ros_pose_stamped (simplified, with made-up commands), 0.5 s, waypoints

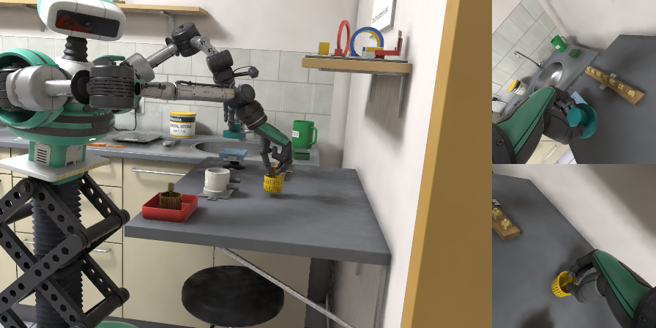R 642 40 75, 0 2 -100, 92 39 1, 5, tips 15 37 124, 24 59 125, 6 55 124, -9 41 58, -21 39 52. L 464 237 161, 0 -1 -100, -11 -99 1, 32, tips 16 -24 124, 21 -71 125, 4 -71 125, -12 -65 122, -28 -67 109. Base. Camera 893 -1155 348, -26 94 -21, 96 28 6
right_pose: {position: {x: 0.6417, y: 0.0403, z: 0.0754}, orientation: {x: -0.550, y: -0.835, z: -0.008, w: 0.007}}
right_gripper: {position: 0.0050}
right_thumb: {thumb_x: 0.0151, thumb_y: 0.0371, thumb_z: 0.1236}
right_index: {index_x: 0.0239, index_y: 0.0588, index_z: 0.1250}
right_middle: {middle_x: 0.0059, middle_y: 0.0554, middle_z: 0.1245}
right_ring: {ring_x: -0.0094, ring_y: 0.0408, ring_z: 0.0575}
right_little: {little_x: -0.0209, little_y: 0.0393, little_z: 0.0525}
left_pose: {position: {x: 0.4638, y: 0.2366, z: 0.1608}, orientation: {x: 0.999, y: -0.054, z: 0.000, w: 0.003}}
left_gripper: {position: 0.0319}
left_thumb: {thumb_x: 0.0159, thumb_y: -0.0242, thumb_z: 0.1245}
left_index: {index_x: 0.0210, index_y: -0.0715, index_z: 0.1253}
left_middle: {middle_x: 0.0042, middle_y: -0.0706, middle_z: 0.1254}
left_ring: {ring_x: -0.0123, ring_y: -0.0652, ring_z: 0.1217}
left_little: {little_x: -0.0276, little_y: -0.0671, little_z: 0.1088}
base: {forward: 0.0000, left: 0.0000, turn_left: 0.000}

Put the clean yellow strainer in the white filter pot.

right_pose: {position: {x: 0.5696, y: 0.0123, z: 0.1499}, orientation: {x: -0.550, y: -0.835, z: -0.008, w: 0.007}}
right_gripper: {position: 0.0000}
right_thumb: {thumb_x: 0.0161, thumb_y: 0.0464, thumb_z: 0.1206}
right_index: {index_x: 0.0227, index_y: 0.0530, index_z: 0.1232}
right_middle: {middle_x: 0.0064, middle_y: 0.0516, middle_z: 0.1231}
right_ring: {ring_x: -0.0100, ring_y: 0.0423, ring_z: 0.0560}
right_little: {little_x: -0.0209, little_y: 0.0404, little_z: 0.0516}
left_pose: {position: {x: 0.4630, y: 0.2366, z: 0.1606}, orientation: {x: 0.999, y: -0.053, z: 0.001, w: 0.002}}
left_gripper: {position: 0.0171}
left_thumb: {thumb_x: 0.0169, thumb_y: -0.0501, thumb_z: 0.1165}
left_index: {index_x: 0.0202, index_y: -0.0547, index_z: 0.1205}
left_middle: {middle_x: 0.0052, middle_y: -0.0619, middle_z: 0.1224}
left_little: {little_x: -0.0276, little_y: -0.0670, little_z: 0.1087}
base: {forward: -0.0005, left: 0.0006, turn_left: 0.000}
